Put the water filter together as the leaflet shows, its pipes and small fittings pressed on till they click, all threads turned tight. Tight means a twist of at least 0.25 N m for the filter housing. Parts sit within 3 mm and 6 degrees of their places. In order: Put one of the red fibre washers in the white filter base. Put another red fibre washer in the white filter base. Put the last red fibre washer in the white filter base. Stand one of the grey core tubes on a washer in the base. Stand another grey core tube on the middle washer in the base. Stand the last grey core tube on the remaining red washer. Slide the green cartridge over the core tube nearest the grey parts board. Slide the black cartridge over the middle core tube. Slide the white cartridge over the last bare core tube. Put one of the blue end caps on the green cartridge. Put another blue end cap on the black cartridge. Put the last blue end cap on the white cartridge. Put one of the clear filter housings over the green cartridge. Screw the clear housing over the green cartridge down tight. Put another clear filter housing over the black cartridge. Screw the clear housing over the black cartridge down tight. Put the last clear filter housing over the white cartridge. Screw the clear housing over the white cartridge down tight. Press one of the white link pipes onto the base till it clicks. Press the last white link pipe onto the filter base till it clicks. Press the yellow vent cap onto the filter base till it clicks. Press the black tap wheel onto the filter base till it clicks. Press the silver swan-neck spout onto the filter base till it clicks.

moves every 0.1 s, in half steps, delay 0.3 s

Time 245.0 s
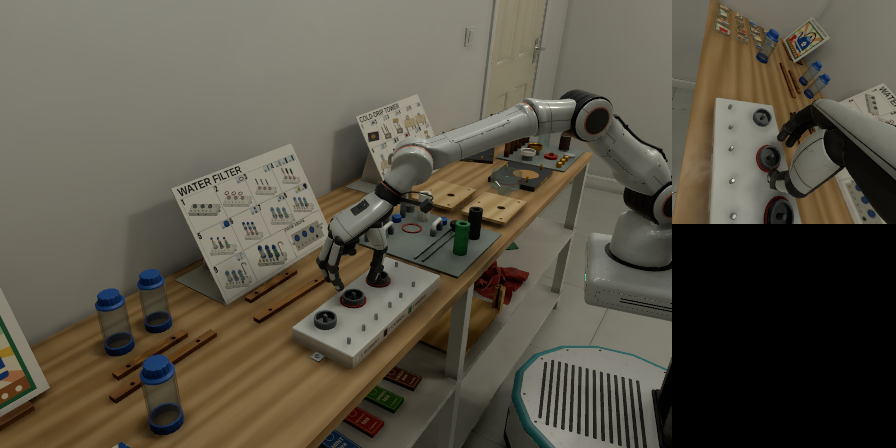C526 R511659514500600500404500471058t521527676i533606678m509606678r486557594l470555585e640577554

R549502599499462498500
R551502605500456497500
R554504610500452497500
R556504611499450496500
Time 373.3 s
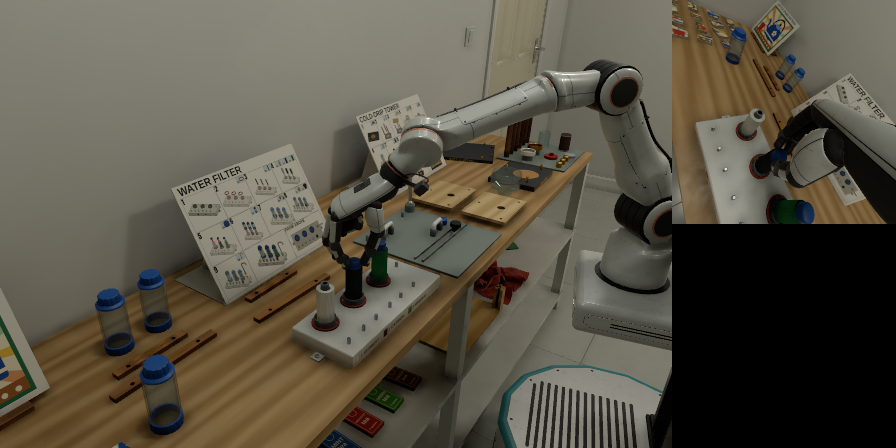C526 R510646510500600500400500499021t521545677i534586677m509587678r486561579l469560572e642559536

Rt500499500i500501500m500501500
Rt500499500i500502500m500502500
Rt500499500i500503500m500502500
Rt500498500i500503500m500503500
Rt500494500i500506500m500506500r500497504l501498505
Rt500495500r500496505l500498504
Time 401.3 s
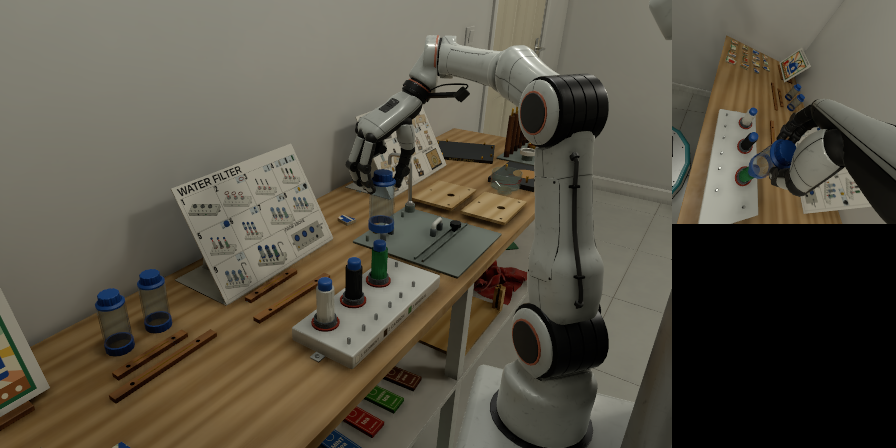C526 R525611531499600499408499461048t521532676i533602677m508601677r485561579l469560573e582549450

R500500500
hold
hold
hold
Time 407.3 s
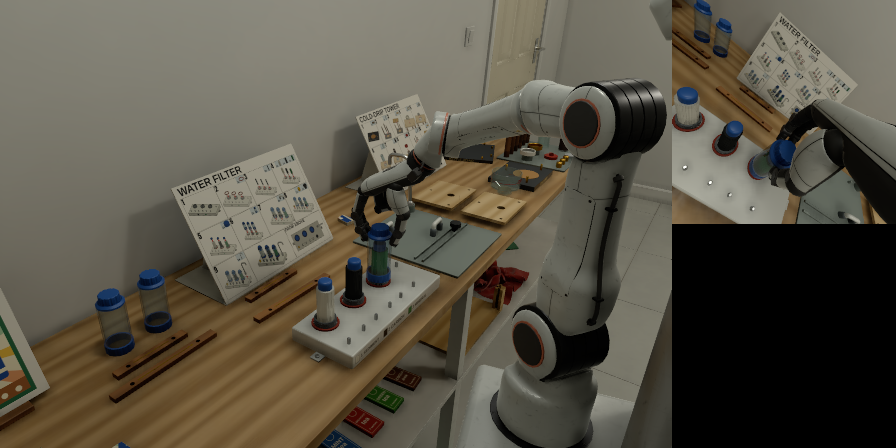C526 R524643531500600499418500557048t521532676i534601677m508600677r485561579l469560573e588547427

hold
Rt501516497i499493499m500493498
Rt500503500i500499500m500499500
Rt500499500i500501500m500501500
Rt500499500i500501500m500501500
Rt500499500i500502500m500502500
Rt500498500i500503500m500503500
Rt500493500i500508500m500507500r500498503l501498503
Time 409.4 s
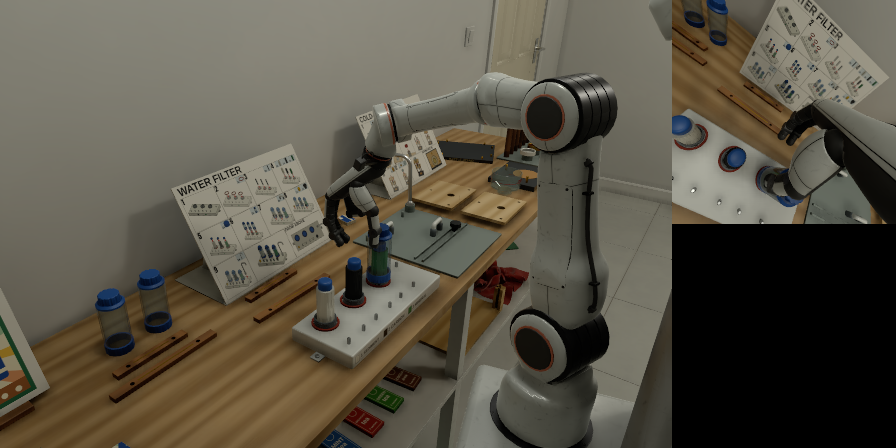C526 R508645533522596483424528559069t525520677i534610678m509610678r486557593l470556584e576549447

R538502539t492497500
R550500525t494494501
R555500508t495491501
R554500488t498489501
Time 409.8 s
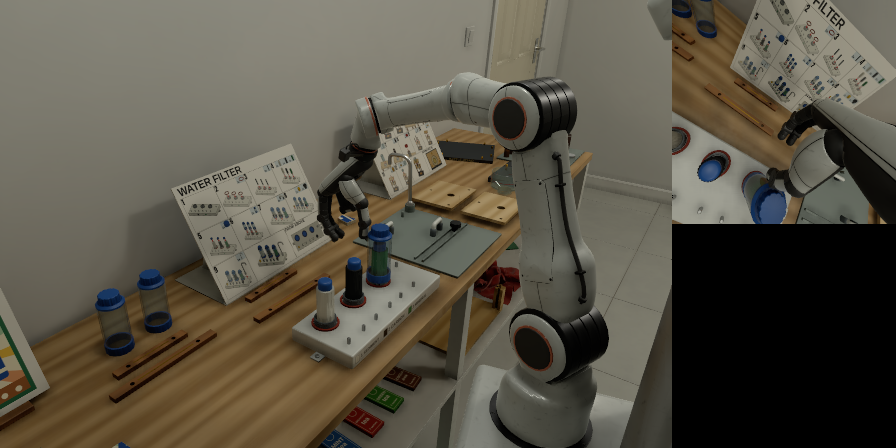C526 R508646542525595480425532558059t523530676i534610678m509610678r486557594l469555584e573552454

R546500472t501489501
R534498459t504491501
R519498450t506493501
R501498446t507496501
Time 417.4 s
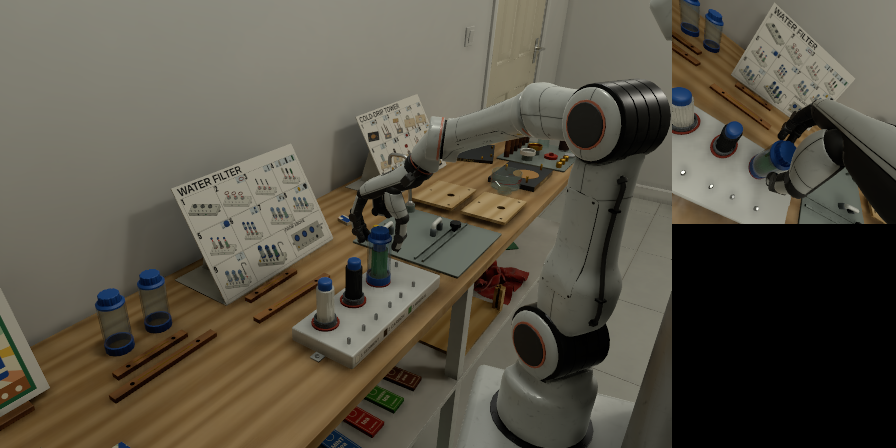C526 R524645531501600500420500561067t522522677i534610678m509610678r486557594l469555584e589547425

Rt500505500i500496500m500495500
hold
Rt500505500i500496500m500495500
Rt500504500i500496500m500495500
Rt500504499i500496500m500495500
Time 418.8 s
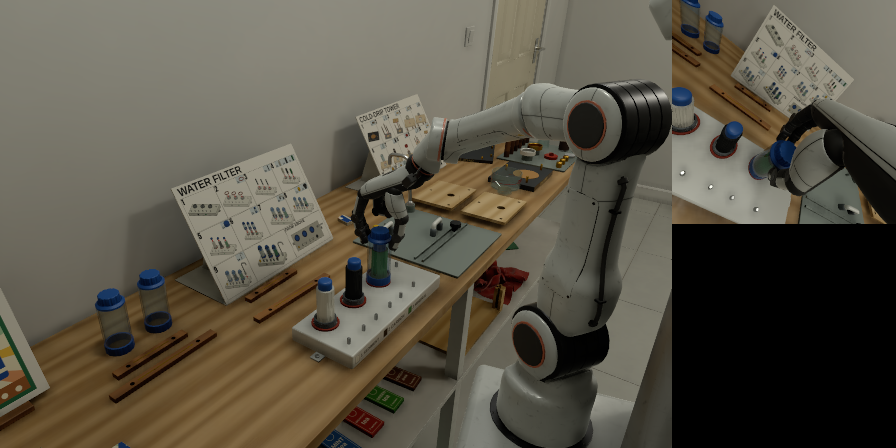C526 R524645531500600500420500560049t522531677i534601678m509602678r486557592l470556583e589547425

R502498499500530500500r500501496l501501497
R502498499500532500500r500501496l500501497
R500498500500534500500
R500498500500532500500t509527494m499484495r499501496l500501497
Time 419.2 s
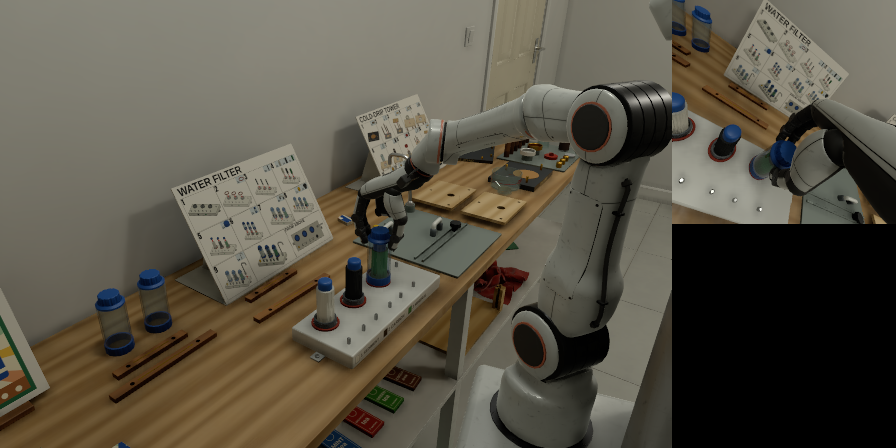C526 R524645531500600500429500570048t518532676i535600678m509602678r486557586l470557578e590547422

R503498500502530499500
R503498500500530497500t514527494m498483495r499501497l500501497
R502500499500496500500
Rt517527494r500502498
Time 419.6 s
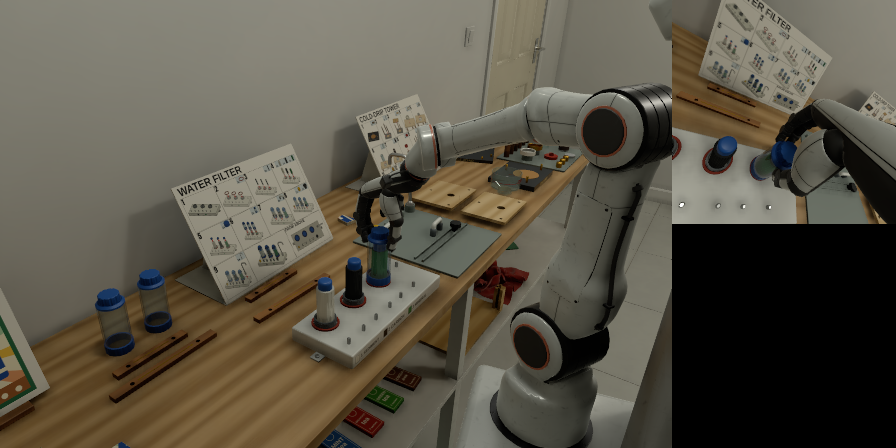C526 R524645530499600500444500583047t514532676i535599678m510602678r486558582l470558575e592547420

R503498500
hold
hold
Rt512523495i497490498m499487496
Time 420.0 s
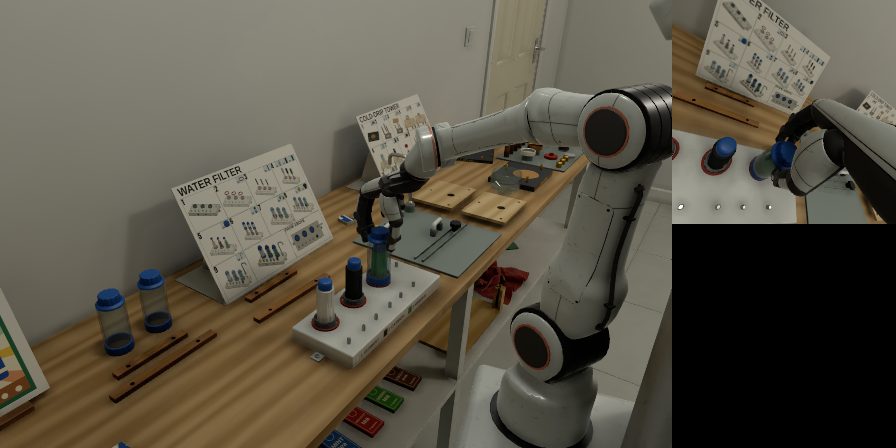C526 R524645531499600501443499582047t516532676i535599678m509602678r486560580l469559572e592547420

Rt505509499i499496499m500495499
Rt500499500i500501500m500501500
Rt500499500m500501500
R502500499500504500500t501498500i500502500m500501500
Rt501498500i500502500m500502500
Rt502495500i500505500m500504500r500499501l500499501
Rt503494500i499508500m500507499r500500505l500498505
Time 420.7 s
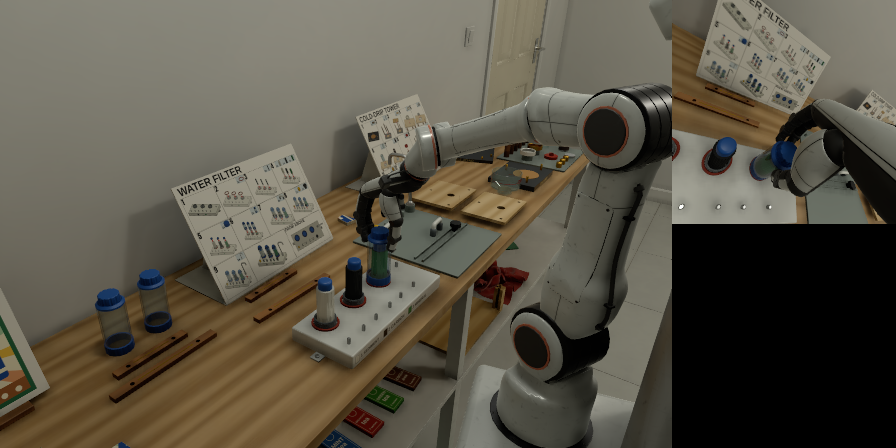C526 R524645530499600500444499583052t515530676i535601678m509604679r486560580l469559572e592547420

Rt504496500i499506500m500504499r500498505l500498504
Rr500498510l501498508
Rt502500500m500499500l501499505
Rr500499506l501500504
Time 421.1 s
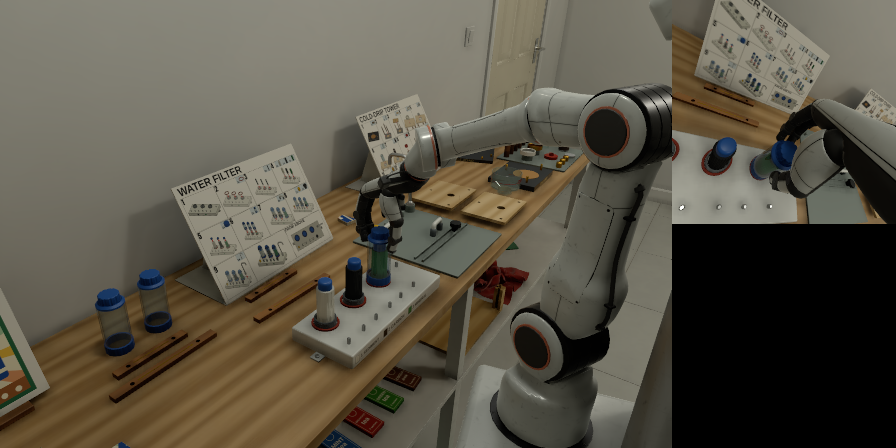C526 R524645530499600500445499583060t517525676i535606678m509608678r486559581l469558574e592547420

Rr500500503l500500502
Rt501500500i499500500r500500503l500500502
Rl500500502
R500496500t501499500i500501500m500501500l501500502
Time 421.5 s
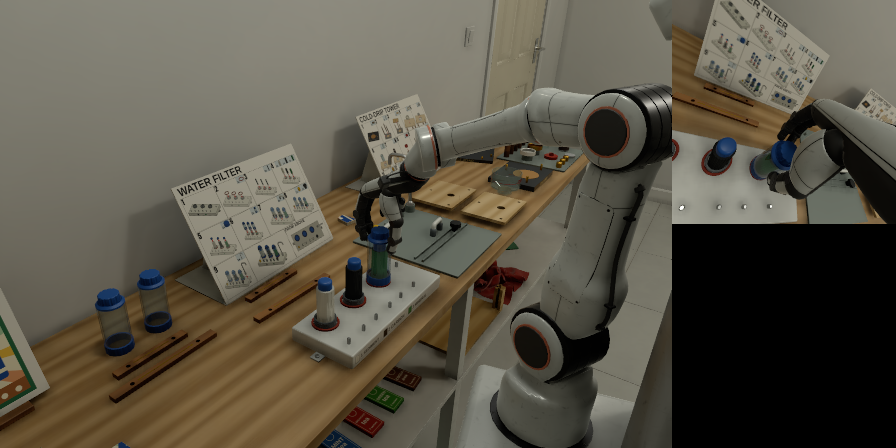C526 R524645530499600500445499583064t520524676i534609678m509609678r486557591l469556581e592547420

R500478500i500501500l501499501
R500454500l501499501
R494430499
R482420496500498500500
R443440486500492500500
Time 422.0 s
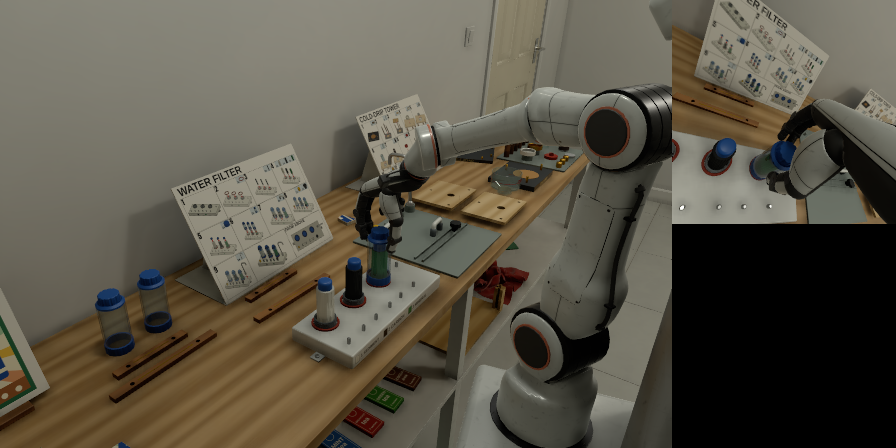C526 R524644530499600500445499583065t521523676i534609678m509610678r486557594l470556584e592547419

R402472477499486498500
R380496472499480498500
R373504470498476501500
R373508470500474503500
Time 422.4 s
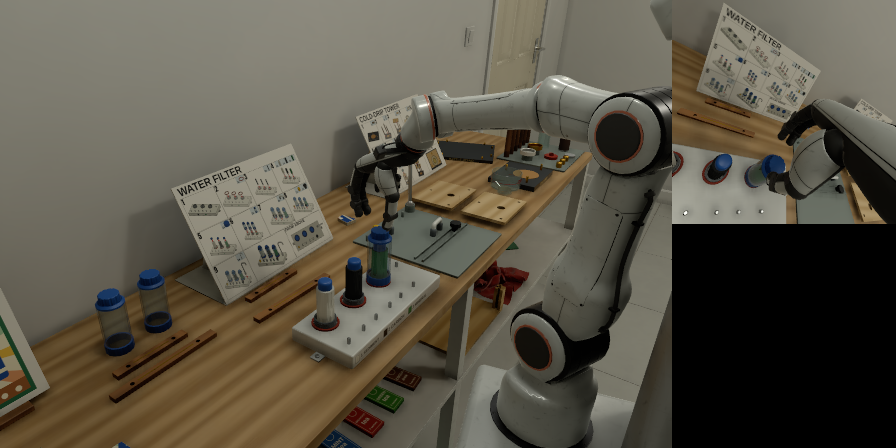C526 R518629529499600501443498582066t521523676i534610678m509610678r486557594l470555585e594547418

R373508470500474503500
R376508470500472503500
R374508468498470504500
R376508470498470504500
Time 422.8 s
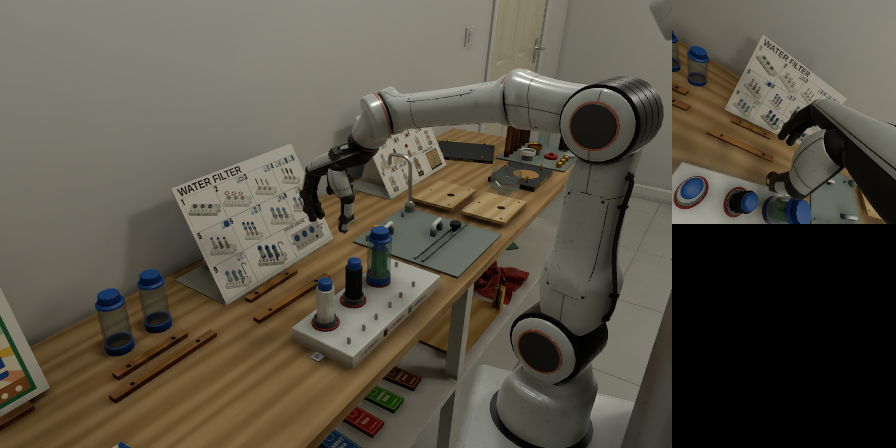C526 R492629523501600500430500571066t521523676i534610678m509610678r486557594l470555585e587547429

R377506471499470506500
R376506470501470504500
R374508468501472504500
R377508469498472504500
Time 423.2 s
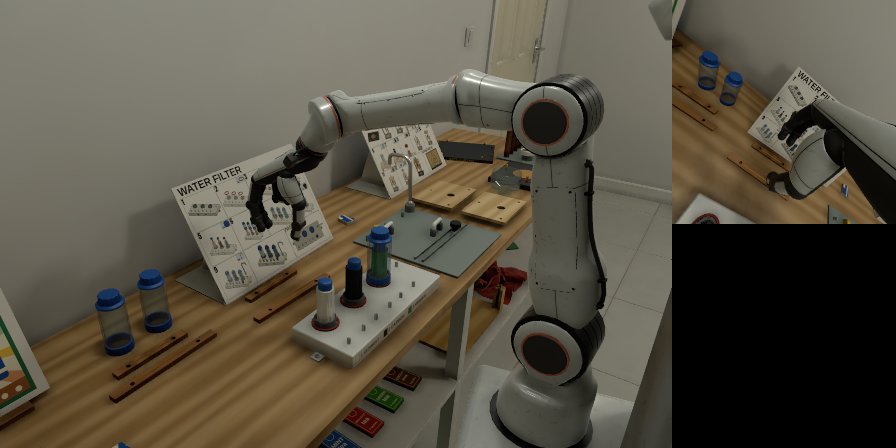C526 R465630516502600500416501555066t521523676i534610678m509610678r486557594l470555585e574548440

R377508471498472504500
R378506470499474506500
R381506471499478506500
R396506474501482504500
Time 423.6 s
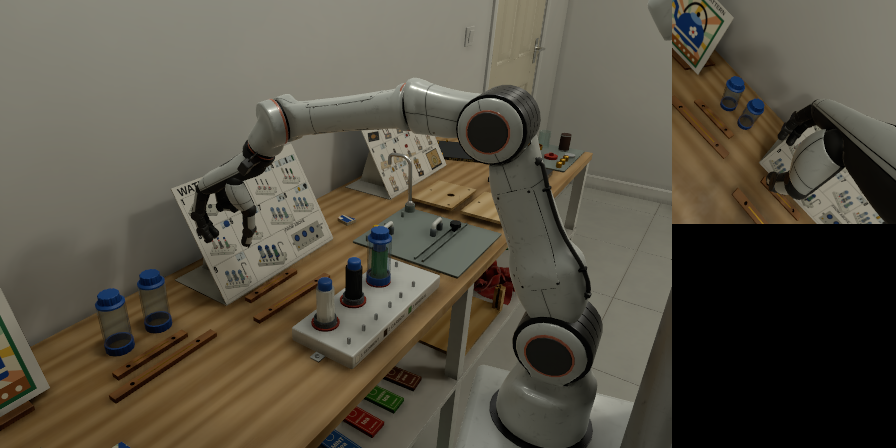C526 R438631509502600500406502535066t521523676i534610678m509610678r486557594l470555585e556555448

R407510478501484504500
R428520482499488506500
R447532488498494504500
R474536495500498503500
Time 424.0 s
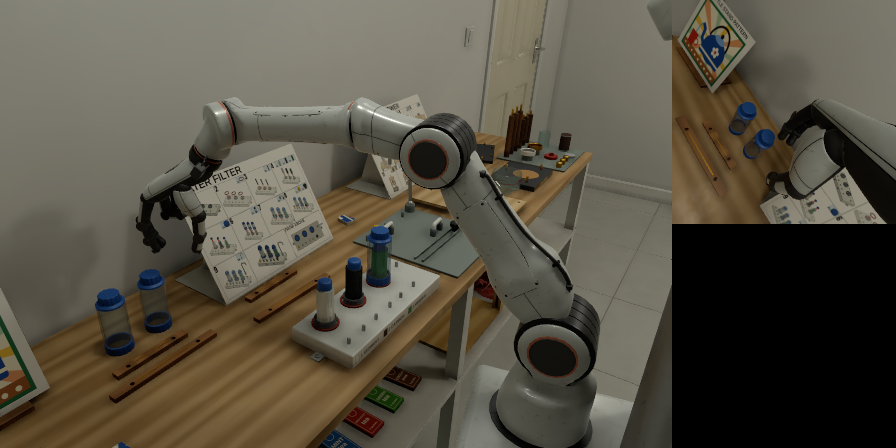C526 R412633503502600500402502518066t521523676i534610678m509610678r486557594l470555585e537568455

R490534500
R500520500
R503506500500500503500
hold
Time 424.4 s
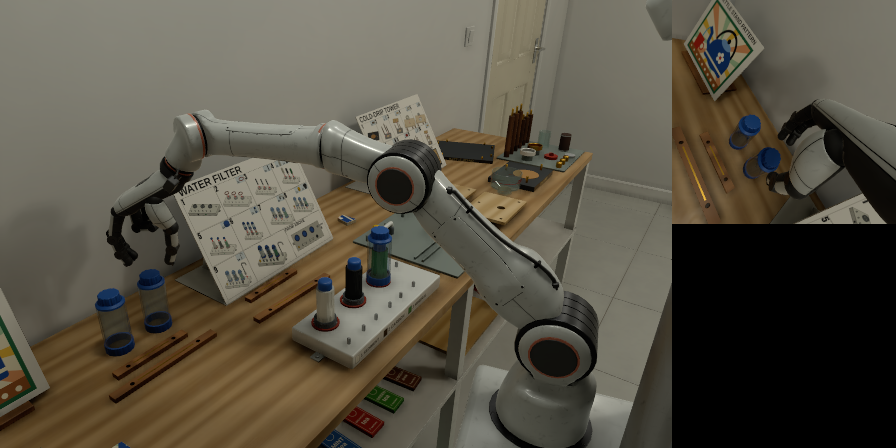C526 R400639500502600500401502513066t521523676i534610678m509610678r486557594l470555585e527578457

hold
R500500500
hold
hold
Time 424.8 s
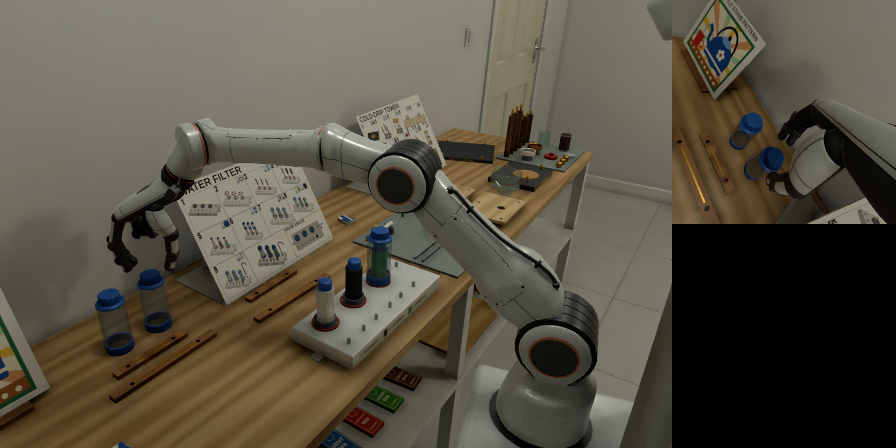C526 R400641500500600500401500512066t521523676i534610678m509610678r486557594l470555585e527577457

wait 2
R503498500
hold
R504496502
hold
R503498500
hold
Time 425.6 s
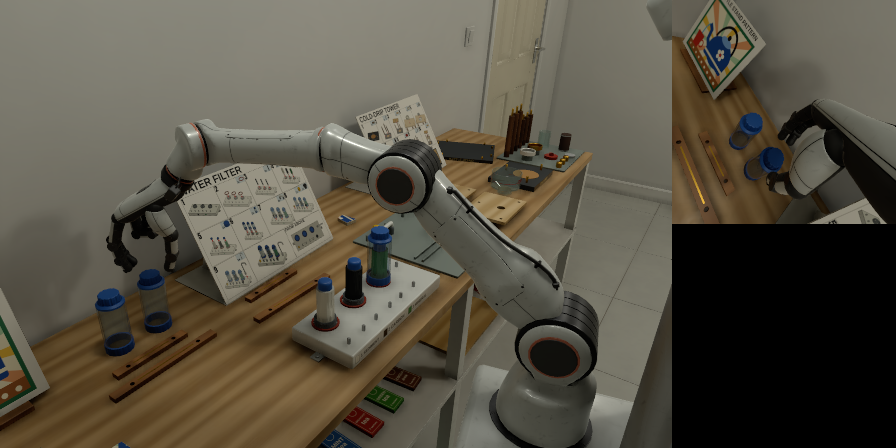C526 R400642500500600500401500512066t521523676i534610678m509610678r486557594l470555585e527578457

R502500499
R500508500
R496520501
R497532502
R500538500
R503538500
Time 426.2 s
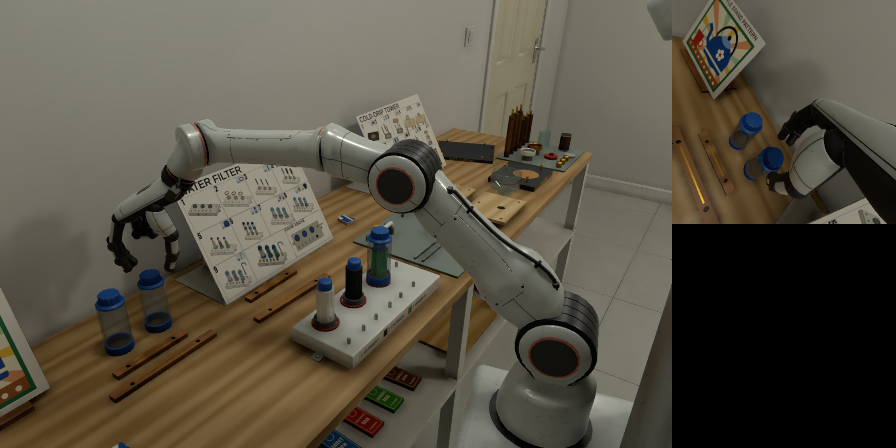C526 R400642500500600500401500513066t521523676i534610678m509610678r486557594l470555585e527578458

R502532499
R503524500
R503518500
R503508500
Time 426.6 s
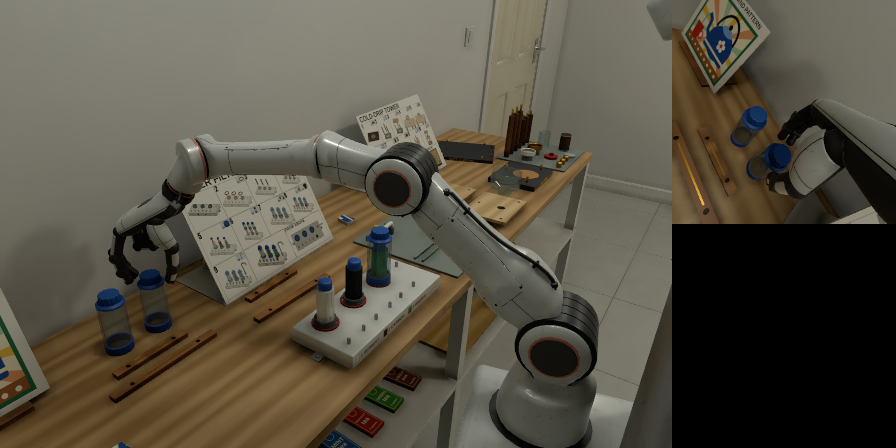C526 R399650500500600500401500512066t521523676i534610678m509610678r486557594l470555585e526579458

hold
R502498499
hold
hold
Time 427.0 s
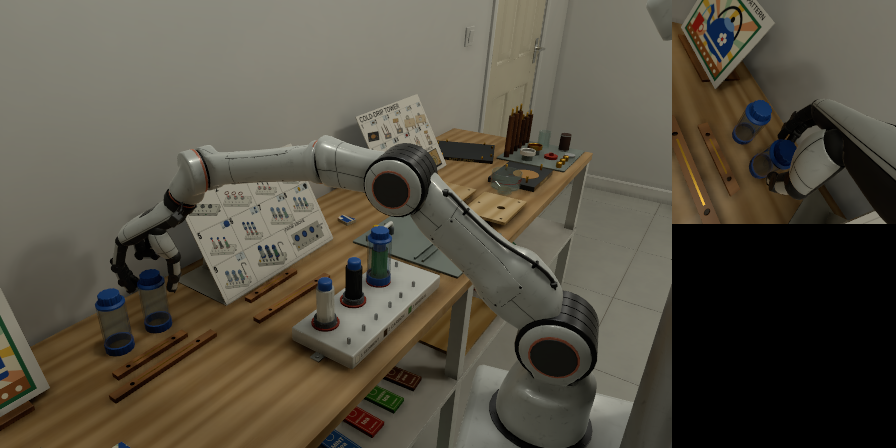C526 R399655500500600500401500512066t521523676i534610678m509610678r486557594l470555585e526579458

hold
Rt500505500i500495500m500495500
hold
Ri500495500m500495500
Rt500504500i500495500m500495500
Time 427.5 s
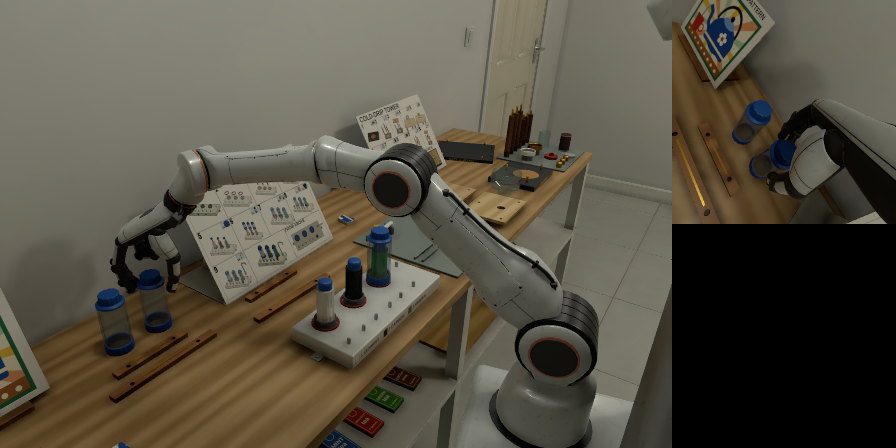C526 R399655500500600500401500512066t521523676i534610678m509610678r486557594l470555585e526579458

Rm500495500
Rt500503500i500495500m500495500
Ri500499500m500499500
R503498500t501513498i499495499m500495498r500500497l500501498
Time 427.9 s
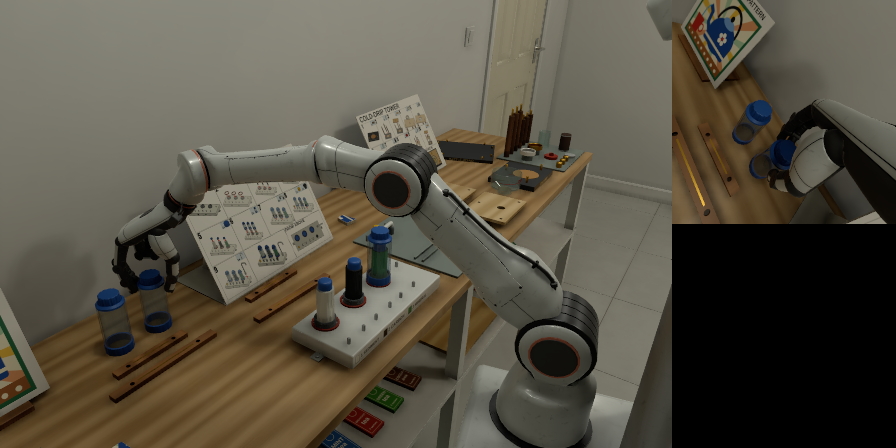C526 R399655500500600500401500512053t522528676i534603678m509602678r486557594l470555585e526579458

Rt501524495i499490498m500491497r500500496l501500496
Rt502527494i499487497m499488496r500500496l501501496
Rt502527494i499485497m499486496r500500496l501501496
Rr500500496l501501496
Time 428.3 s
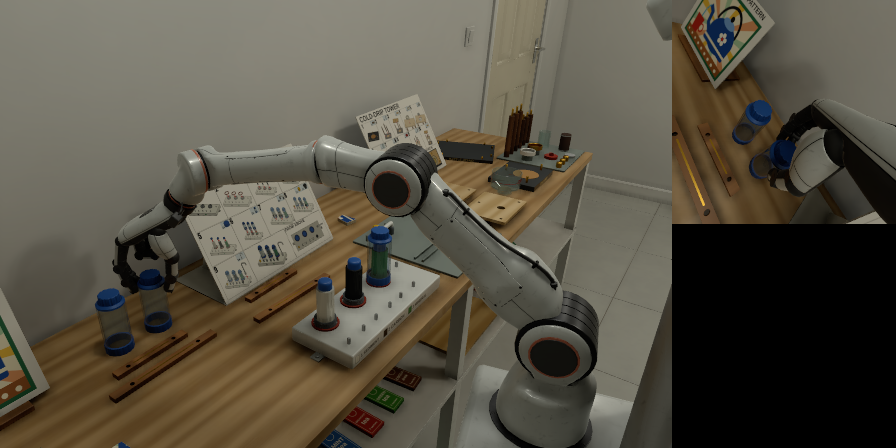C526 R399655500500600500401500512051t522530676i533602678m509601678r486557593l470556583e526579458

Rr500500496
Rr500501496l500501497
Rr499501496l500501497
R502492499
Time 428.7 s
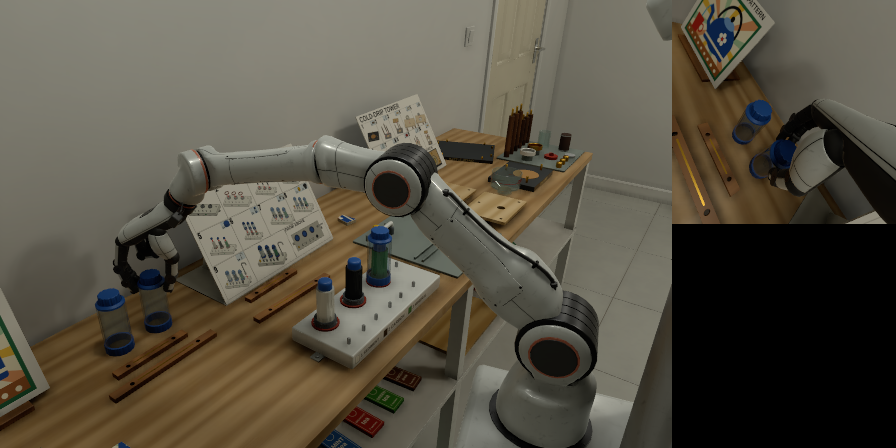C526 R399655500500600500401500512049t522531676i534601678m508600678r486557587l470557578e526579458

R502480499r499501496l500501497
R506464501
R514448502500498500500
R532438503500496500500r500502498l500501499
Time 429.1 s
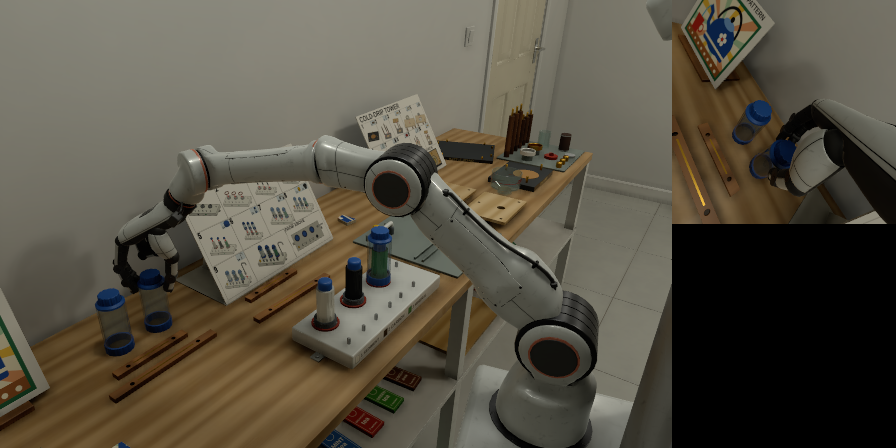C526 R399653500500600500401500513049t522531676i534601678m508600678r486558583l470558574e526579458

R562434505500494500500
R593438509500490500500
R614446510500486500500
R624456510499484498500
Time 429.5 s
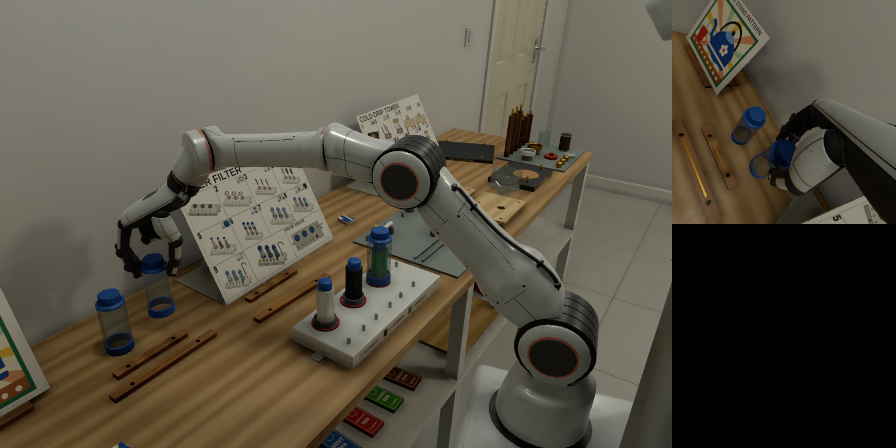C526 R404644500500600500401500510049t522531676i534601678m508600678r486559580l469559572e529576457

R630460511498482497500
R627460510498480497500
R627460510499480496500
R627460510499480496500
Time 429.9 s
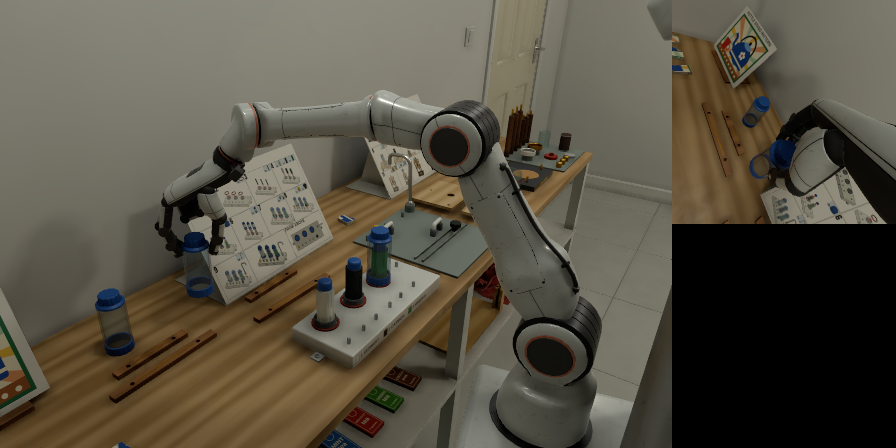C526 R428633503498600501400498500049t522530676i534601678m508600678r486560580l469560572e547561454

R627460510496478495500
R630460511496478495500
R627460510498480494500
R626460509498480494500
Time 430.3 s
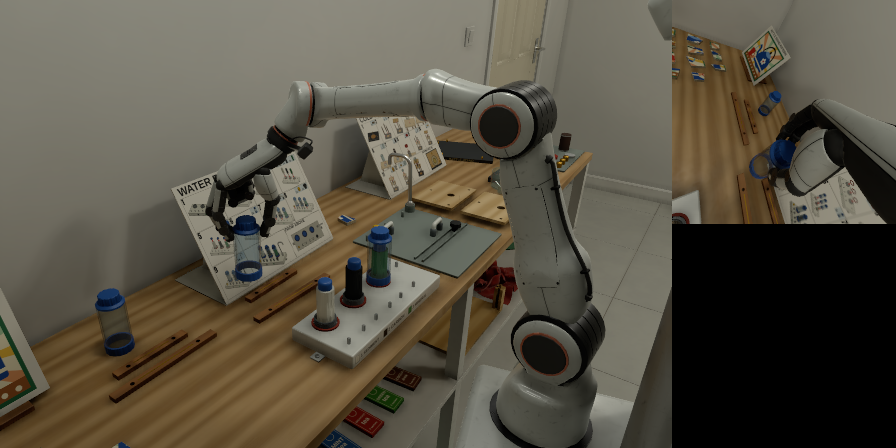C526 R455625505498600501401498485049t522530676i534601678m508600678r486560580l469560572e564552448

R624462510498482494500
R617464511498484494500
R607468508498488494500
R589480507496490495500
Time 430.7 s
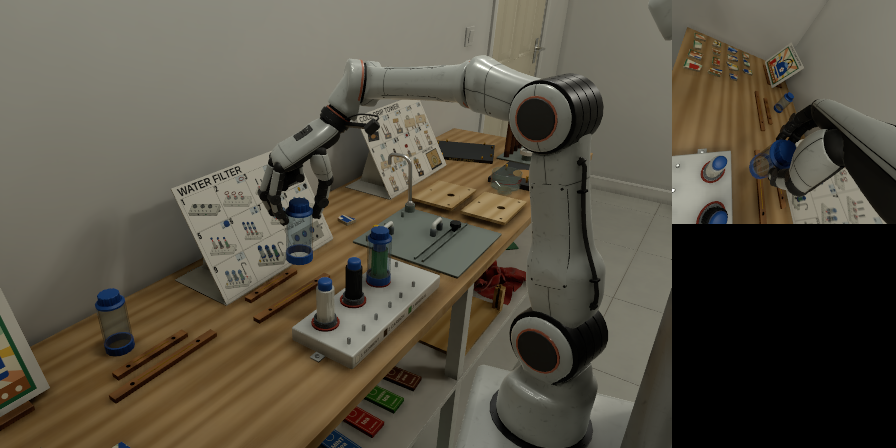C526 R483616508498600501405498470049t522530676i534601678m508600678r486560580l469560572e577548442

R573498507496492495500
R551518504
R524530502498498494500
R508528501
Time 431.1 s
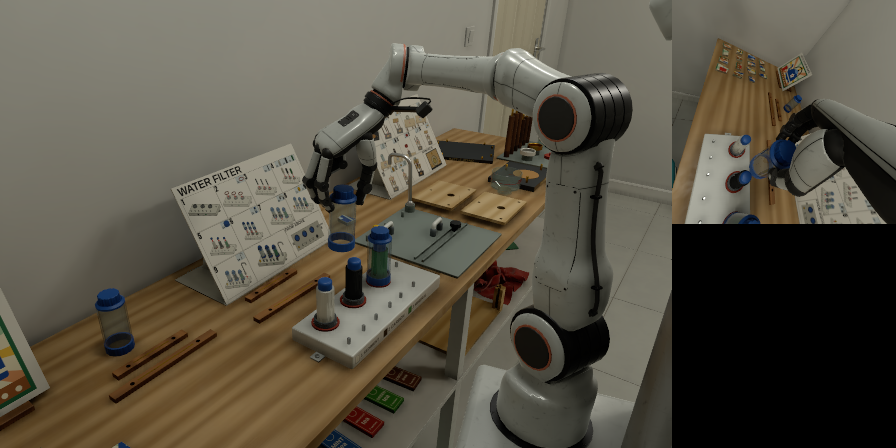C526 R504611510497600501408498462049t522530676i534601678m508600677r486560580l469560572e583547437

hold
R502500499
R502498499
hold
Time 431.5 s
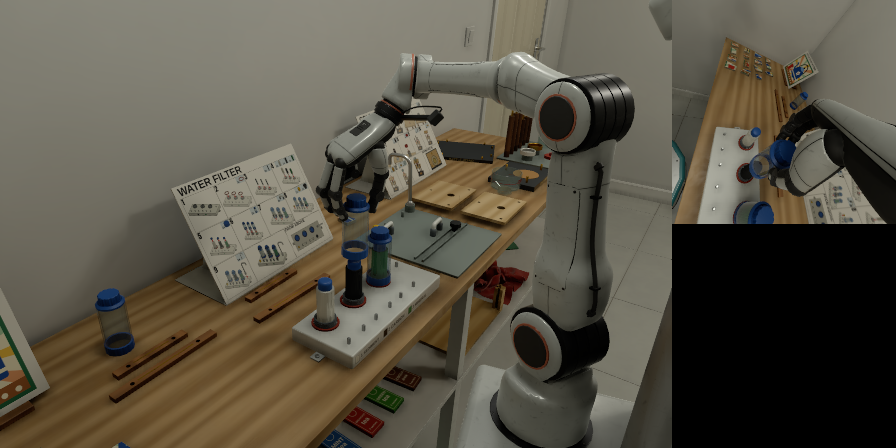C526 R509616511500600500408500461049t522530676i534601678m508600678r486560580l469560572e584547437

hold
hold
hold
R499498498
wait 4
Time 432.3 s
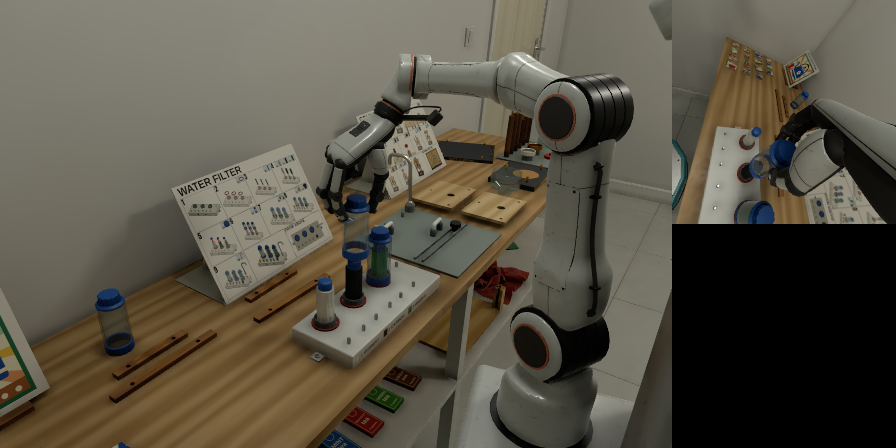C526 R509616511500600500408500461049t522530676i534601678m508600677r486560580l469560572e584547437

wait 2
R499514498
R498532497
R499548496
R500556497
R502560499i498486497m500488497r500502500
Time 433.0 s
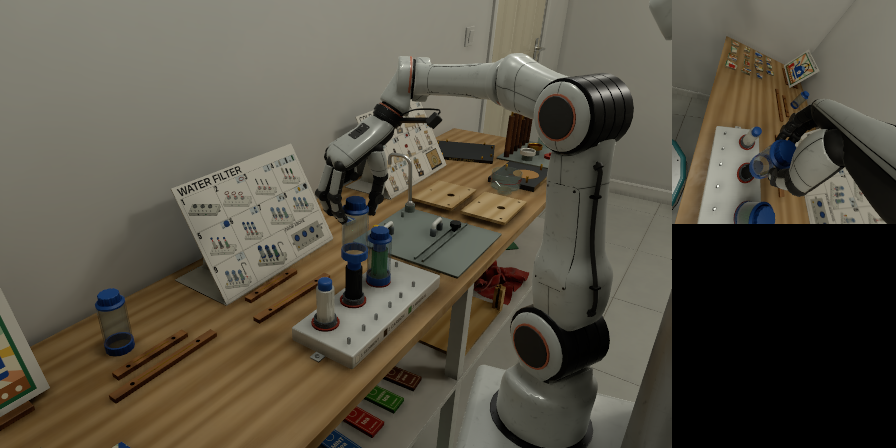C526 R509620510500600500408500461049t522530676i534601678m508600677r486560580l469560572e583547437

R502558499
R502550499
R502542499
R502532499
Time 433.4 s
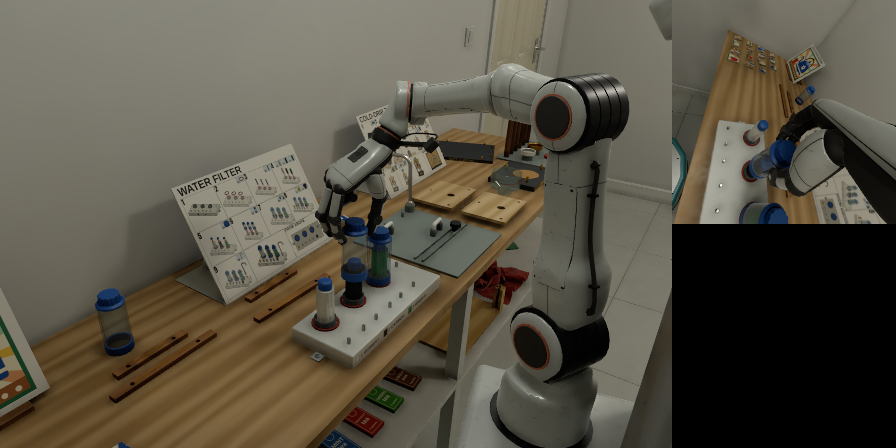C526 R509631510500600500408500461049t522531676i534601678m509600678r486561580l469560572e583547438

R500522500
R499510498
hold
R502498499
